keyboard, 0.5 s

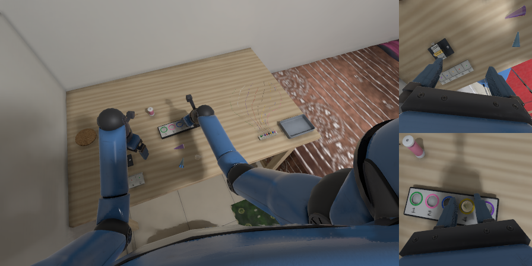R -61 819 583, -38 80 46, 77 0 64, 38. L -256 705 345, 1 100 3, 94 1 -33, 94. Camera 853, 0 85 52, 100 0 0

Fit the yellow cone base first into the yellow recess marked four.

R> d13 r36 s16 z13
